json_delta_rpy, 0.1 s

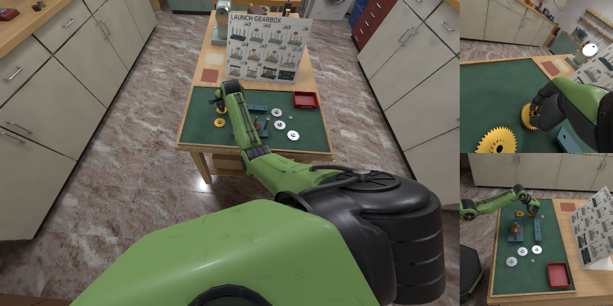R 667 -138 34, 0 0 -100, 100 5 0, 10, tips 14 34 124, 25 58 125, 6 60 125, -10 43 56. Base. Camera 111 -18 639, 43 -13 -89, -29 -96 0

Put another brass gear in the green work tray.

{"arm": {"position": {"x": 0.1, "y": -0.1, "z": -0.4}, "grip": 0.07, "thumb": {"thumb_x": -0.2, "thumb_y": -5.6, "thumb_z": 1.5}, "index": {"index_x": 1.0, "index_y": 3.4, "index_z": 1.0}, "middle": {"middle_x": 0.0, "middle_y": 3.0, "middle_z": 1.0}}}
